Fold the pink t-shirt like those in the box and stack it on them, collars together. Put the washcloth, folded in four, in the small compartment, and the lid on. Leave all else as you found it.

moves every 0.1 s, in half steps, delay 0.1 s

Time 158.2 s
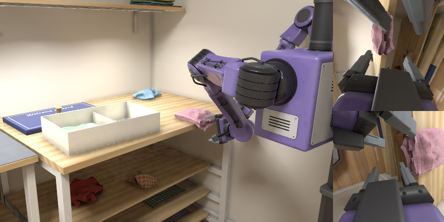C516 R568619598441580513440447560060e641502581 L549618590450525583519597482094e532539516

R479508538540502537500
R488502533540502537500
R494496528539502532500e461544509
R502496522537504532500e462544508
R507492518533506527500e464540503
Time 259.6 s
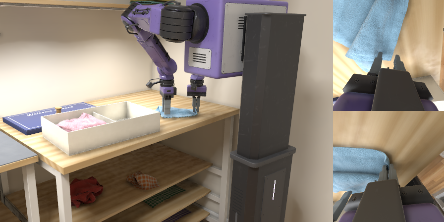C516 R538614643500600500600500495007e554479621 L501611624499600502521502402037e471501567

L500516503514500501500e496502498
L498518501
L498520501506500501500
L500518500
L501514502
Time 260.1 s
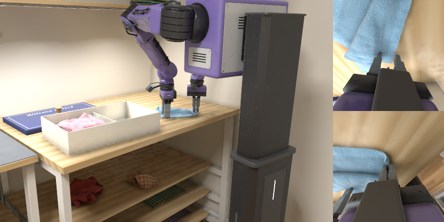C516 R538614643500600500600500495007e554479621 L501614624498600509521509403037e470501567

L500510500
L500508500
hold
hold
L500504500500500500494
L500504503500500500490
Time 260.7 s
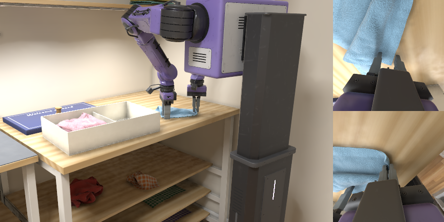C516 R539614643500600500600500495007e554479621 L501616624498600509521509403037e471503568

L499504506
L499504506500500500497
L498504507
L499502506500500500496
L498502507
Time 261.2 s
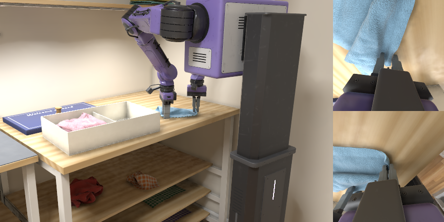C516 R539614643500600500600500495007e554479621 L501616625498600509521509403024e471503568

L498502507500500500496
hold
L499502506500500500496
L499504506
L499502506500500500497
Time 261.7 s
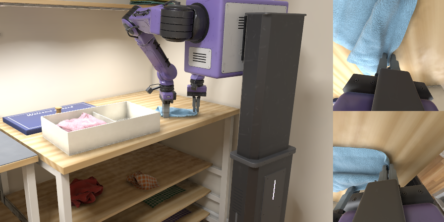C516 R539614643500600500600500495007e554479621 L500616626498600510521510403012e472504568

L498502507
L498502507500500500495
L498504507500500500495
L497502505
L498502504
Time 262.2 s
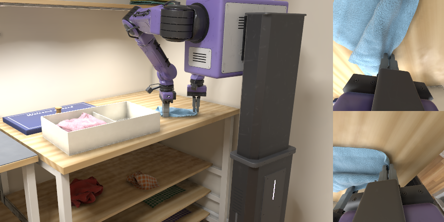C516 R539614643500600500600500495007e554479621 L500616627498600510521510403007e472504568

hold
hold
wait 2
R498494501500502500500 L502494499497496500500
R498484501498504501500 L503482497496492498500
R497470503498506501500 L503466495493488495500
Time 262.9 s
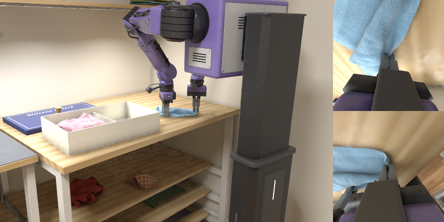C516 R539613643500600500600500494007e554479621 L500616628498600509522510403007e472504568

R497458503497508503500 L504452492494484492500
R498446501495512504500 L506436488492480491500
R497438500495514504500 L509426485492478491500e478456482
R498432501494514505500 L510420484492476491500
R500430500494514505500 L510420484494476492490
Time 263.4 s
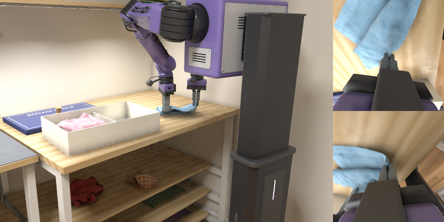C516 R538604643498600498599502488007e558471619 L501605626502600505534504406005e469497566

R503426500494514505500 L509420482496478493500
R503426500495514504500 L510422481499480496500
R504426499495512504500 L511422478502480496500
R504426499494512502500 L511422476502480496500e489438468
R506426501494512502500 L510422474502480496500e487442465
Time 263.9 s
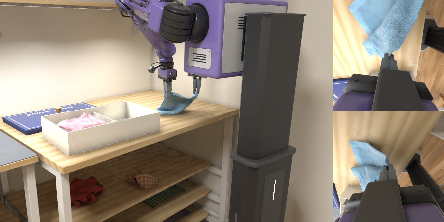C516 R538589643494600494597505477006e565459616 L503588622506600504548500412005e466484561

R507426499494514502500 L510424471502480496500e487444462
R507424499494514502500 L510424471502480496500
R509424498494514502500 L512426470502480496500
R510424500494512502500 L512426467502482496500
R512424498495512504500 L513428466500482497500
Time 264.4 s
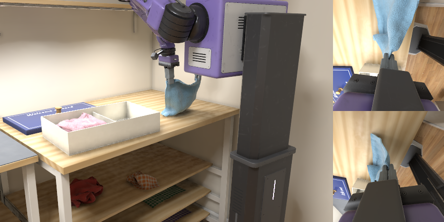C516 R540573643491599491595505468006e572449609 L506572616508599507561501421005e464471552

R510430497495512504500 L512434467500484497500
R510440497494510502500 L510444471500484497500
R507454499496508501500 L508456478500488497500
R506466501496506501500 L505468483500492497500e495484475
R503480500 L502482490e496494485
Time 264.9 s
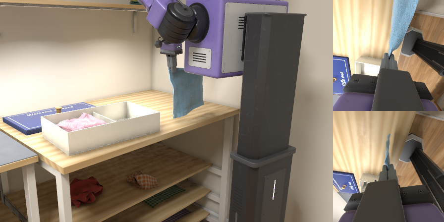C516 R542558643488599488592506460006e580442603 L508558610510599510570500428005e464461543

Le496500493
L500498500500498500500
hold
hold
hold
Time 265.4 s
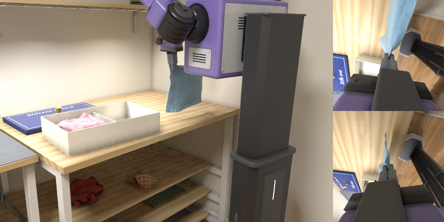C516 R542556643488598487591506459006e582441601 L508556609510599510571500430005e464460541

hold
hold
R502498499
hold
hold
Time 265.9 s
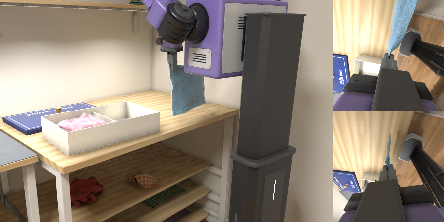C516 R542556643488598487591506459006e582441601 L508556609510599510571500430005e464460541

hold
hold
hold
hold
hold
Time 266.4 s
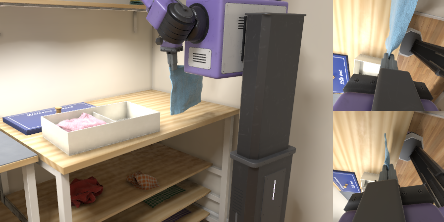C516 R542556643488598487591506459006e582441601 L508556609510599510571500430005e464460541

hold
hold
hold
hold
hold
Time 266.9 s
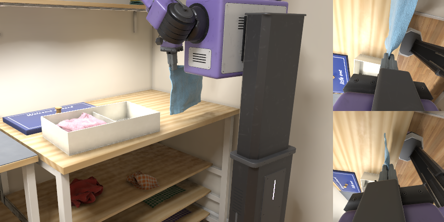C516 R542556643488598487591506459006e582441601 L508556609510599510571500430005e464460541

hold
hold
hold
hold
hold
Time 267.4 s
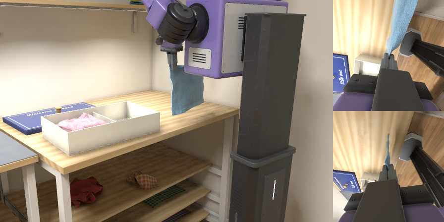C516 R542556643488598487591506459006e582441601 L508556609510599510571500430005e464460541

hold
hold
hold
hold
hold
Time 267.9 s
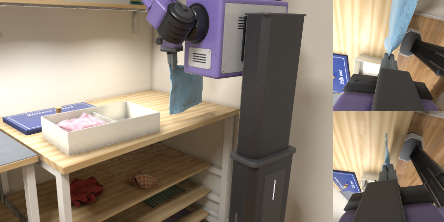C516 R542556643488598487591506459006e582441601 L508556609510599510571500430005e464460541

hold
hold
hold
hold
hold
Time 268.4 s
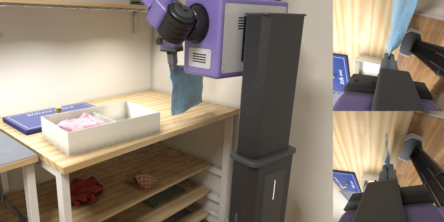C516 R542556643488598487591506459006e582441601 L508556609510599510571500430005e464460541

hold
hold
hold
hold
hold
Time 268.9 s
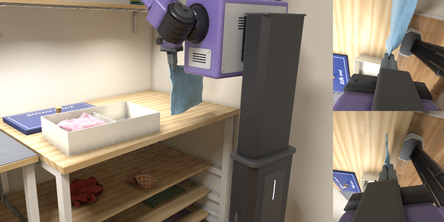C516 R542556643488598487591506459006e582441601 L508556609510599510571500430005e464460541

hold
hold
hold
hold
hold
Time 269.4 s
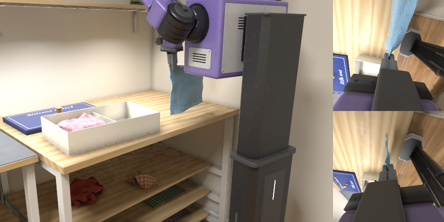C516 R542556643488598487591506459006e582441601 L508556609510599510571500430005e464460541

hold
hold
hold
hold
hold
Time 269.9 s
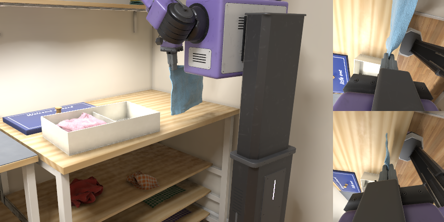C516 R542556643488598487591506459006e582441601 L508556609510599510571500430005e464460541

hold
hold
hold
hold
hold
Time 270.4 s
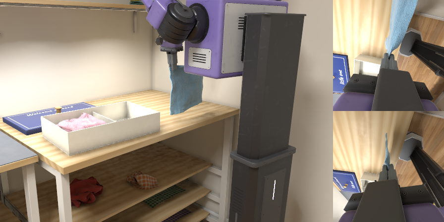C516 R542556643488598487591506459006e582441601 L508556609510599510571500430005e464460541

hold
hold
hold
hold
hold
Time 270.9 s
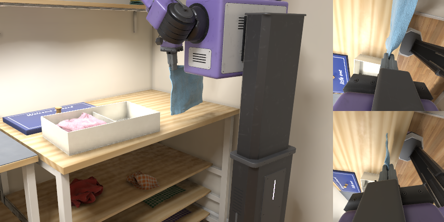C516 R542556643488598487591506459006e582441601 L508556609510599510571500430005e464460541

hold
B497500500
B486500500
B470500500
B456500500
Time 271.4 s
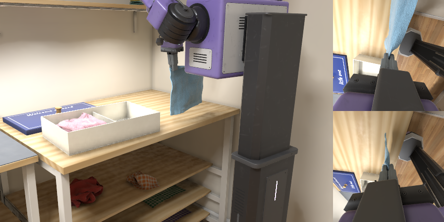C516 R544556641488598487591506459006e583441600 L510556607511599509571499430005e465460540

R508494488503502500500 B449500499
R507494489 B449500499
B458500499
B475500500
hold
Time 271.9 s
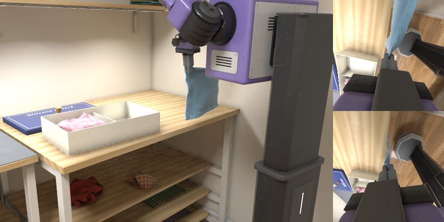C516 R559555619487599489591507458006e597441580 L526555586510599510571501430005e479460521

hold
hold
hold
hold
hold
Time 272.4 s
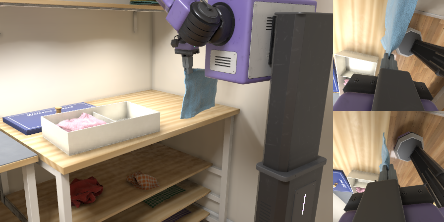C516 R558556621488599488591506458006e598441579 L524556587510599509571499430005e480460520

hold
hold
hold
hold
hold
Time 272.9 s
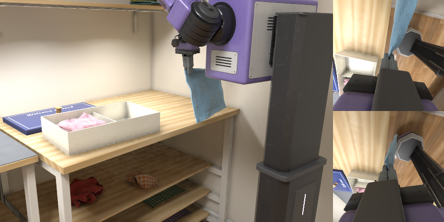C516 R558556621488599488591506458006e598441578 L525556587510599510571499430005e480460520

hold
hold
hold
hold
hold
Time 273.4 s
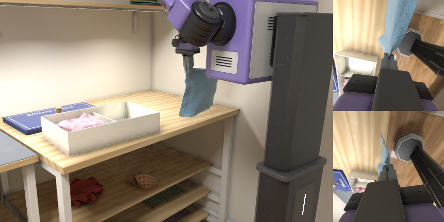C516 R559556621488599488591506458006e598441579 L525556587510599510571500430005e480460519

hold
hold
hold
hold
hold
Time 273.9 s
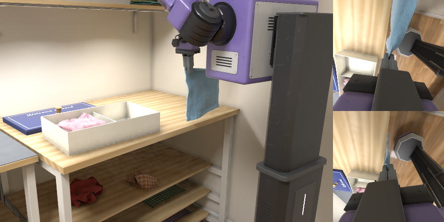C516 R559556620488599488591506458006e598441579 L525556587510599510571500430005e480460519

hold
hold
hold
hold
hold
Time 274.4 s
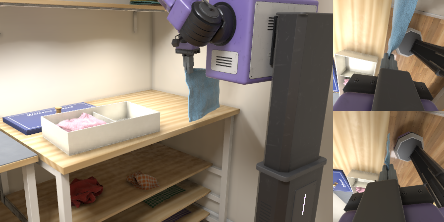C516 R559556620488599488591506458006e598441579 L525556587510599510571500430005e480460520

hold
hold
hold
hold
hold
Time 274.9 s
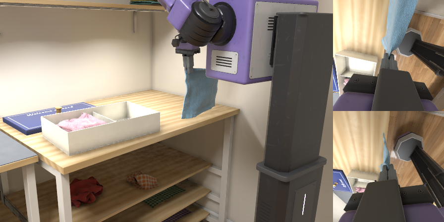C516 R559556620488599488591506458006e598441579 L525556587510599510571500430005e480460520

hold
hold
hold
hold
hold
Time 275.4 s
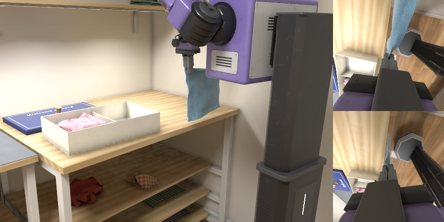C516 R559556620488599488591506458006e598441579 L525556587510599510571500430005e480460520

hold
hold
hold
hold
hold
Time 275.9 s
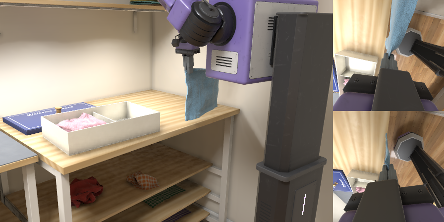C516 R559556620488599488591506458006e598441579 L525556587510599510571500430005e480460520

hold
hold
hold
hold
hold
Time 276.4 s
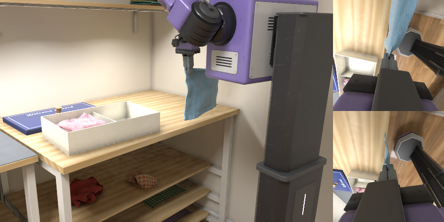C516 R559556620488599488591506458006e598441579 L525556587510599510571500430005e480460520

hold
hold
hold
hold
hold
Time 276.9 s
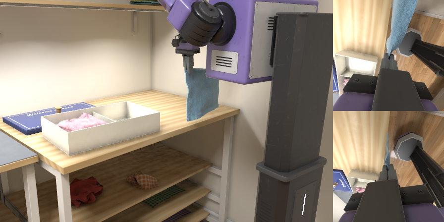C516 R559556620488599488591506458006e598441579 L525556587510599510571500430005e480460520

hold
hold
hold
hold
hold
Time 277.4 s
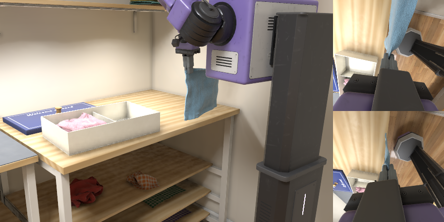C516 R559556620488599488591506458006e598441579 L525556587510599510571500430005e480460520

hold
hold
hold
hold
hold
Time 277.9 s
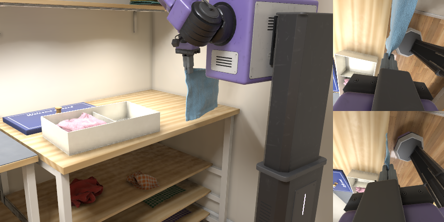C516 R559556620488599488591506458006e598441579 L525556587510599510571500430005e480460520

hold
hold
R502506499 L503506497
R505516496 L505516496
R508530494 L508528494
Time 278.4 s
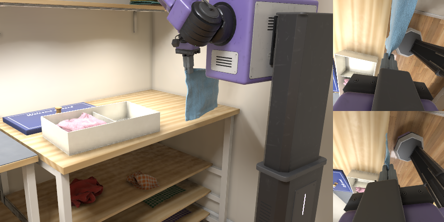C516 R559556620488599488591506458006e598441579 L525556586510599510571500430005e480460520

R508540494 L509540492
R508552494 L512550493
R507560496 L511560494
R507566496 L509566498
R506568501 L504568502e508530535
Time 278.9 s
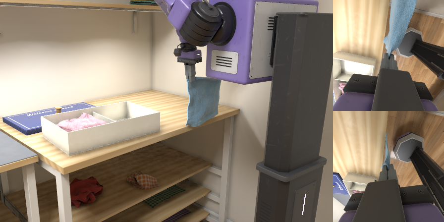C516 R560566619488599488591506458006e596444584 L527566585510599509571500430005e482462524

R501566507 L501566507e506534536
R496566514 L497564513e505538535
R490562519500500500500 L491562520
R483560524 L485560525
R478556531 L478556531
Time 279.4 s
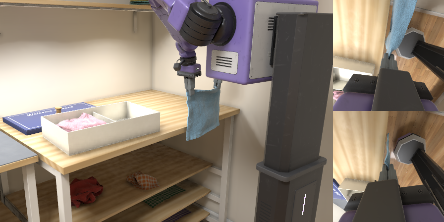C516 R560580621488598488591506458006e591452594 L527580588510599509571499430005e484469531

R475554533 L474554531
R471550534 L471552534
R467546535 L467548535
R462542536 L462542536
R461540537 L459538539
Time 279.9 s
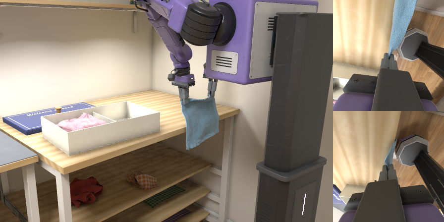C516 R554592628488598487591506458006e585463601 L521592595510599509571499430005e483479537

R459536541 L459536541e486550509
R457534543 L459534541e485554507
R456530544 L457530543
R457528543 L456530544
R457526543 L457528545
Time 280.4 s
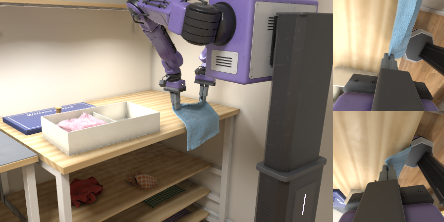C516 R545599637488598487591506458006e580475605 L512599603510599509571499430005e480490539

R457526545 L457526545
R454526545 L457524545
R454524545 L454524545
R454522545 L454522545
R455520547 L454520545
